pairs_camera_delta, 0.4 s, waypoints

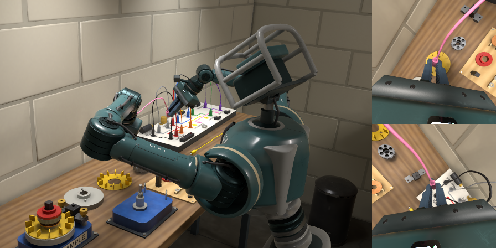R -62 -48 1688, -64 71 30, -46 -67 59, 11. L -226 57 1405, -27 62 74, 93 37 3, 11. Base. Camera 1523, 6 -94 -34

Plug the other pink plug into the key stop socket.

R: position x=+78 y=-10 z=+26 rotation rx=-19.6 ry=+9.2 rz=+13.5 grip=-11 | L: position x=+110 y=-33 z=+86 rotation rx=+19.6 ry=-4.8 rz=-11.1 grip=-11 | base forward=+0 left=+0 turn_left=+0.0
